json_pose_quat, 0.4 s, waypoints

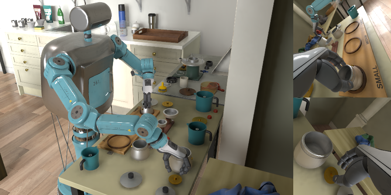R 715 -348 55, 0 0 -100, 96 26 0, 29, tips 15 25 124, 24 69 125, 7 69 125. L 396 76 70, 0 -1 -100, -50 87 -1, 46, tips 15 -15 124, 24 -76 125, 6 -76 125. Base. Camera 961 -1095 740, -39 81 -44, 90 43 -2
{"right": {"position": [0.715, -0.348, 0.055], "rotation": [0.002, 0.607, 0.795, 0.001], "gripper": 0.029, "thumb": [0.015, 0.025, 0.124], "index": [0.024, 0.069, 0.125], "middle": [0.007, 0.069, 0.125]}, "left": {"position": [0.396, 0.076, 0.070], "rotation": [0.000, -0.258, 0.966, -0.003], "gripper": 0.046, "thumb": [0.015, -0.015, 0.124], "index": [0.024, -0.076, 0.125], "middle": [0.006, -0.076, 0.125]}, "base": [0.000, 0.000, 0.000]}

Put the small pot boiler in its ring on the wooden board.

{"right": {"position": [0.714, -0.349, 0.056], "gripper": 0.028, "index": [0.024, 0.069, 0.126]}, "left": {"position": [0.396, 0.076, 0.068], "rotation": [0.001, -0.264, 0.964, 0.001], "gripper": 0.052, "thumb": [0.016, -0.012, 0.125], "index": [0.024, -0.079, 0.126], "middle": [0.006, -0.080, 0.126]}}
